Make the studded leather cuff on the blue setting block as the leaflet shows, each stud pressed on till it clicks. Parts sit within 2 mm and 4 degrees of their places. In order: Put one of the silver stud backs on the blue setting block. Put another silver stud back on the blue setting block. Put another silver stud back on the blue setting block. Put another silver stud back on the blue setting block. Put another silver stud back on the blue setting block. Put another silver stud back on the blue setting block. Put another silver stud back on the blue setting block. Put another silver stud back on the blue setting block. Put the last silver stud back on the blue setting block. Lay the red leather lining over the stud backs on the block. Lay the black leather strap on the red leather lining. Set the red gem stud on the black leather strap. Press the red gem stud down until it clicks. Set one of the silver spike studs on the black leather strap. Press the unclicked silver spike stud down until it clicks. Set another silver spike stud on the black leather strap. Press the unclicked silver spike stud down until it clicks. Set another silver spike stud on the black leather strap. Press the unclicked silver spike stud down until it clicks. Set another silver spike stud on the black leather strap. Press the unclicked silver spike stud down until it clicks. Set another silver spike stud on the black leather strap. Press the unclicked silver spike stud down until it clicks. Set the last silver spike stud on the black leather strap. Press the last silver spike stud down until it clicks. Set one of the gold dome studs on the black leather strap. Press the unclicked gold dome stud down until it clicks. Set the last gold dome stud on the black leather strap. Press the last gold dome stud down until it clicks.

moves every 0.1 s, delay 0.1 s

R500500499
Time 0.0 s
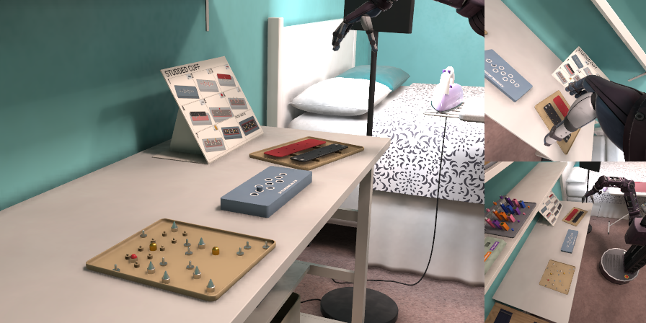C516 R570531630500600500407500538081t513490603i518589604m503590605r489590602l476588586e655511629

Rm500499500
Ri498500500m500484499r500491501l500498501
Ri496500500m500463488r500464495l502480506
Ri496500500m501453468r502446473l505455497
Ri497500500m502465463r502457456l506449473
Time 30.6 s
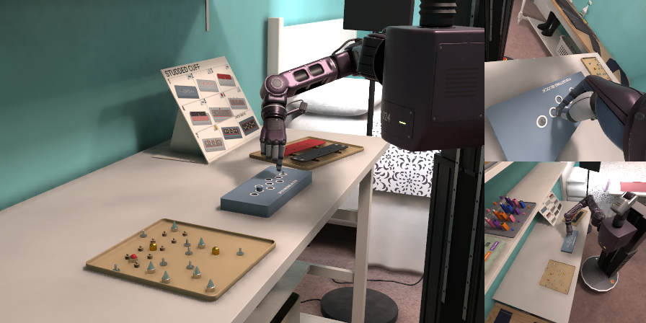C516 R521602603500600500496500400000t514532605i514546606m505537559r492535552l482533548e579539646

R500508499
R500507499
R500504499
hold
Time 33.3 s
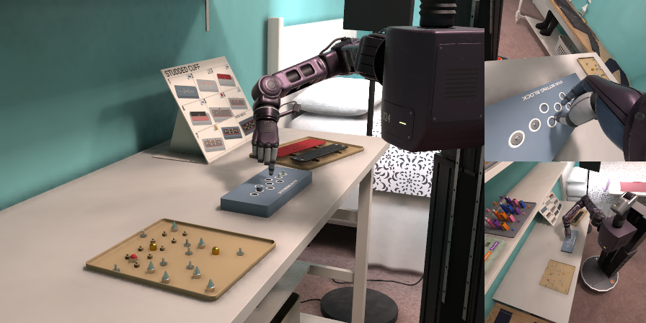C516 R515601592500600500496500400008t513524605i513554606m505537562r492534555l482533550e570538646

R473500448
R473500448
R473500448
R472499448
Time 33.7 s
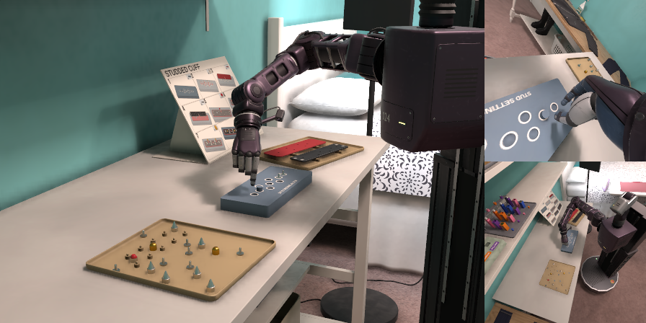C516 R502601568501600501497501400007t513525605i513554606m505537562r492534555l482533550e539533639

R472500448i500499500e447489464
R472500448
R473499449t500501500
R473499449
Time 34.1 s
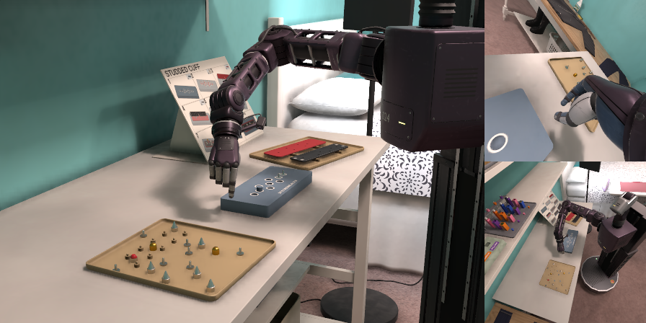C516 R490601547501600501497501400007t513525605i513553606m505537562r492534555l482533550e518529623

R472499449
R473500449e469499452
R473501449
R475504452
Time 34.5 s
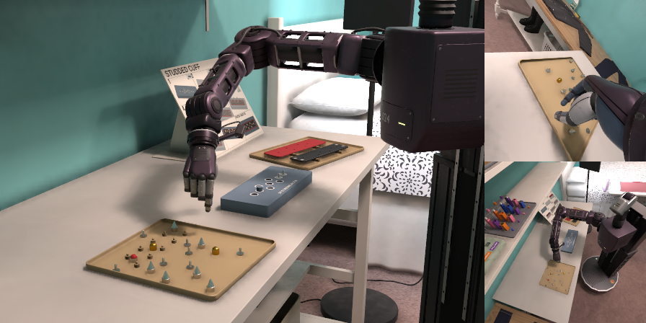C516 R480601529501600501497501400006t513526605i513553606m505537562r492534555l482533550e507529608

R478507459
R485510472
R492512486
R497508495
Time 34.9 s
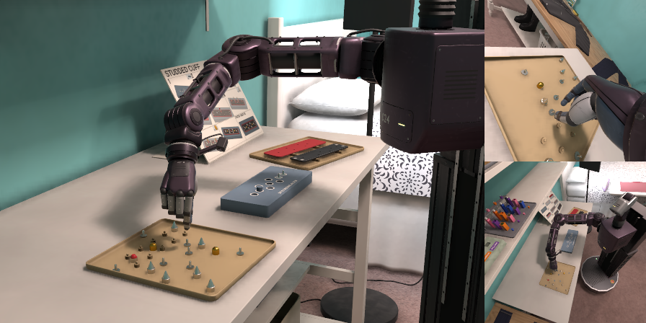C516 R471605514501600500496500400006t513526605i513553606m505537562r492534555l482533550e499534590

hold
hold
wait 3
R502499500
hold
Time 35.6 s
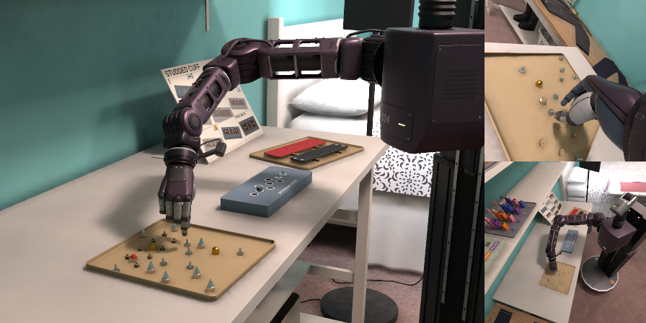C516 R471605514500600500496500400006t513526605i513553606m505537562r492534555l482533550e499535590

hold
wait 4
R501503500
R501507499
R502510499
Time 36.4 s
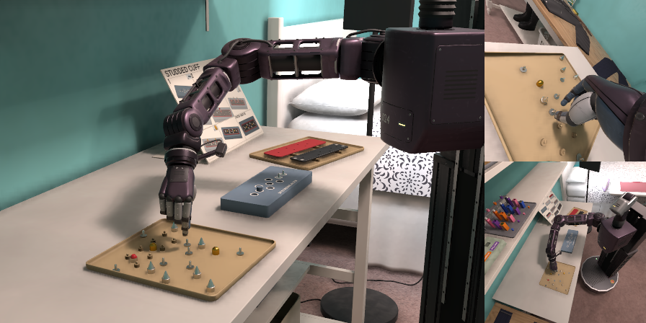C516 R471607514500600500496500400006t513526605i513553606m505537562r492534555l482533550e499536590

R502512499
R502511499e500505497
R501509499e500502497
hold
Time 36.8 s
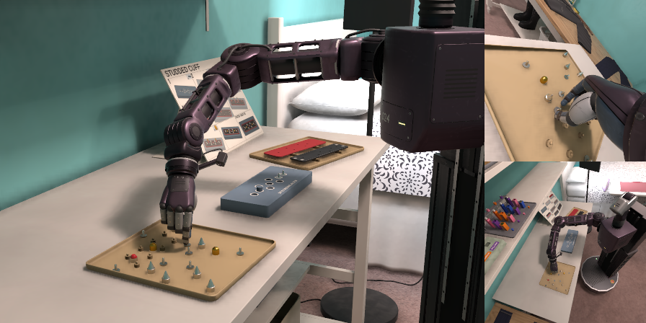C516 R471611514500600500496500400006t513526605i513553606m505537562r492534555l482533550e499538588

hold
hold
Rt500506500i501493500
hold
Rt500506500i501493500
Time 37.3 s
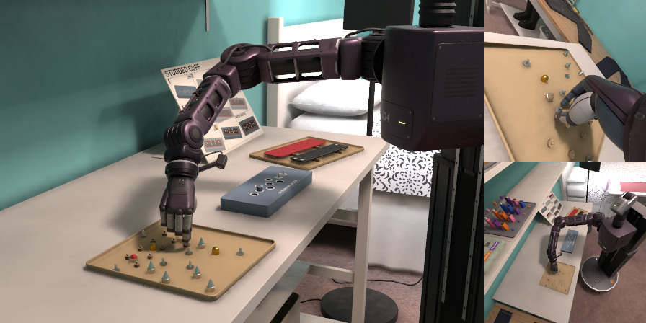C516 R471612514500600500496500400004t513527605i513552606m505537562r492534555l482533550e499538588

Rt500506500i501494499
Rt500504499
Ri501495498m500500499r500500499l500500499
Rm500500498r500500498l500500498
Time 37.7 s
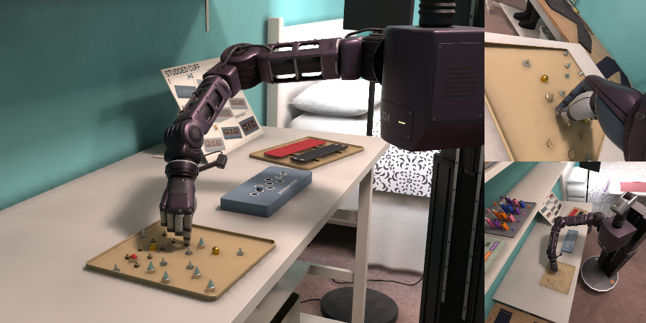C516 R471612514500600500496500400000t513532605i514546606m505537562r492534555l482533550e499538588

Rm500500497
Rr500501498
hold
R501493499
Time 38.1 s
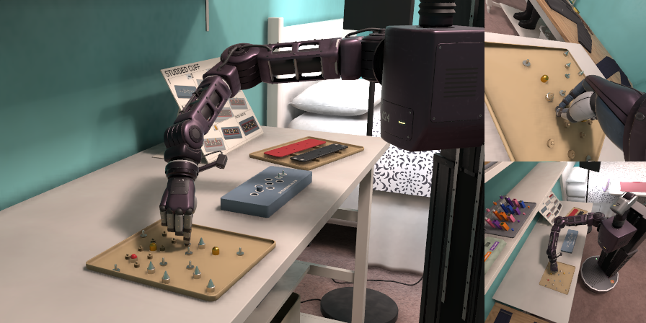C516 R471612514500600500496500400000t513532605i514545606m505537559r492534553l482533548e499538588

R502485500
R504473504
R508465511
R515468524
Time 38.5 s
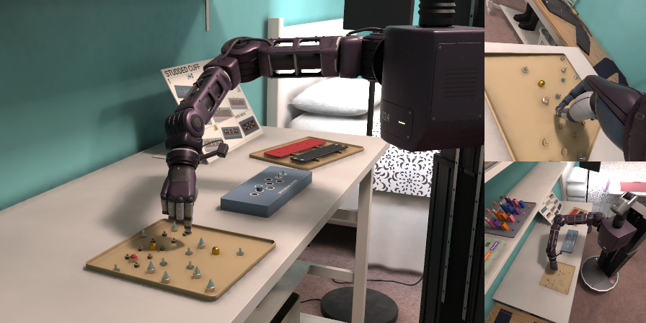C516 R472604515500600500496500400000t513532605i514545606m505537559r492535553l482533548e499534590

R523477536e516480540
R528488544e522488547
R530495547e527494549
R530500548e531499548
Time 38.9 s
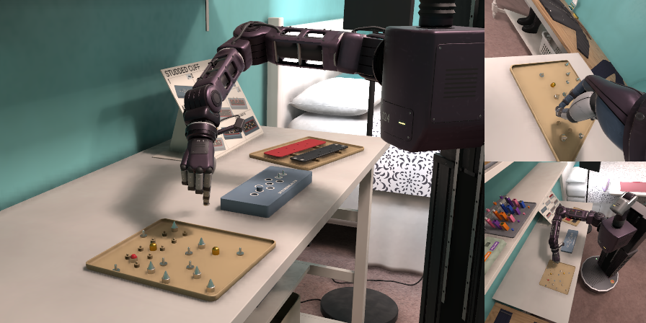C516 R482596530499600500496500400000t513532605i514545606m505537559r492535553l482533548e506526606

R530501548e535503546
R531500548t501504498i500497499l500501499
R531500548
R530501549
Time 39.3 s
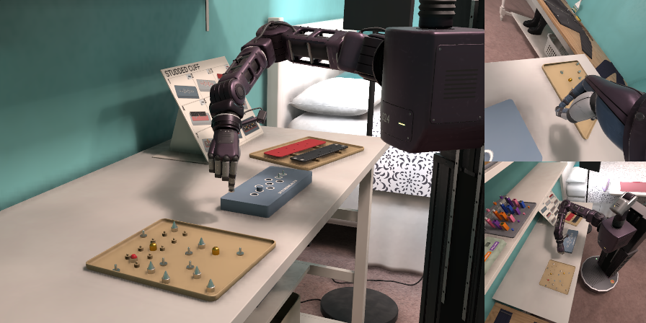C516 R496596553499600500496500400000t513532604i514546606m505537559r492535553l482533548e525528630

R530501549
R530501548
R530501548
R530501549
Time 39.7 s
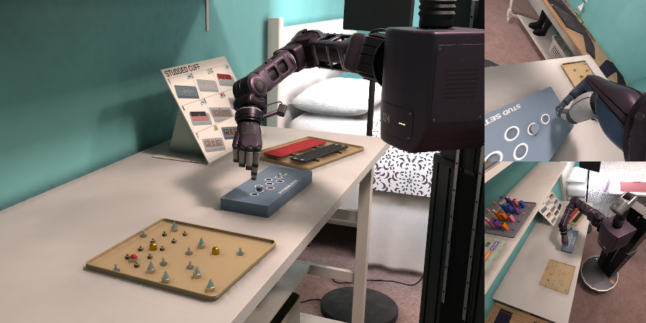C516 R506596570499600500496500400000t513532604i514546606m505537559r492535553l482534547e543533640

R530502549e564511514
R528505545500500499500e558508508
R524509539e547506503
R516512527
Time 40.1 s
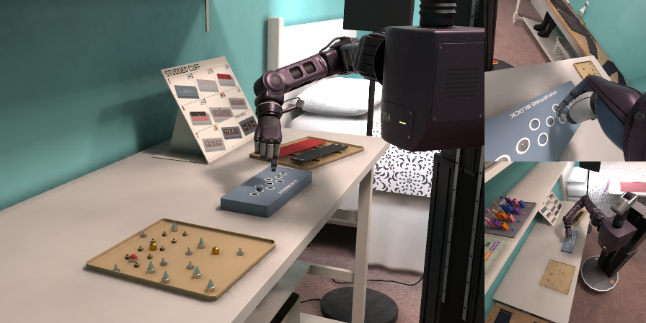C516 R520598591499600499496499400000t513532604i514546606m505537559r492535553l482534547e574539646

R508512514
R503508505
hold
R500501499
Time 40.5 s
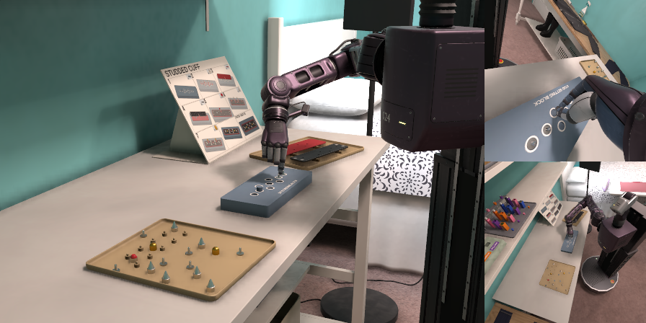C516 R522601595500600499496499400000t513532604i514546606m505537559r492535553l482534547e577539646

hold
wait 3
R499500498
hold
hold
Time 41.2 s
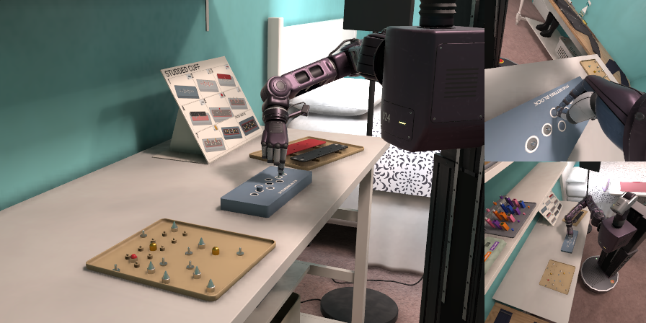C516 R522601595500600499496499400000t513532604i514546606m505537559r492535553l482534547e576539646

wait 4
R499504499
R498508499501500501500
R499510499
R500509499
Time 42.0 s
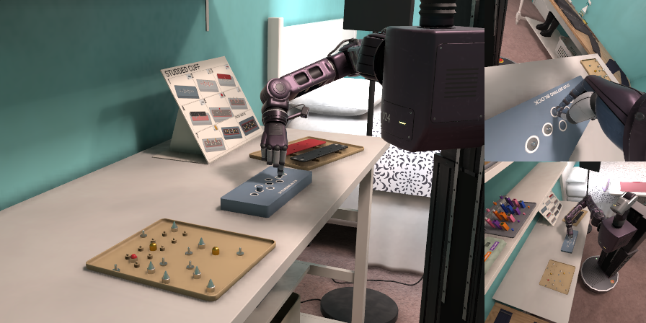C516 R521603595500600500496500400000t513532604i514546606m505537559r492535553l482534547e576539646

hold
hold
R499500499
hold
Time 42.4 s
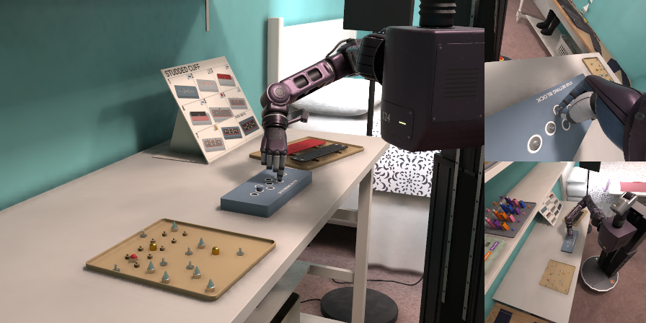C516 R521606595499600500496500400000t513532604i514546606m505537559r492535553l482534547e575539646

R500500499
Rt500502500i500498500
Rt501500500i500499500
Rt500498500i500502500
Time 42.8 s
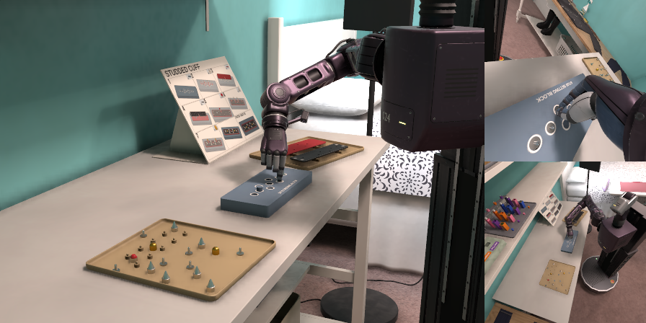C516 R521606595499600500496500400000t513532604i513546606m505537559r492535553l482534547e575539646

Rt500496500i500504499
Rt500493500i499510499m500500501r500500501l500500501
Ri499510499m500500502
Rt499497500i499506500r500500502l500499502
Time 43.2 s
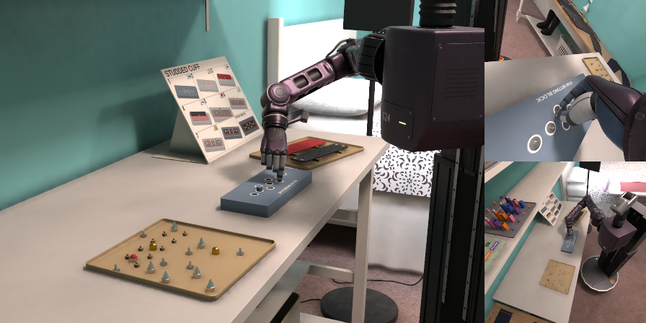C516 R521606595499600500496500400005t513526604i513551605m505537560r492535553l482534548e575539646

hold
Ri500499500m500500501
Rr500499501l501500501
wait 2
R500495499
R499489497
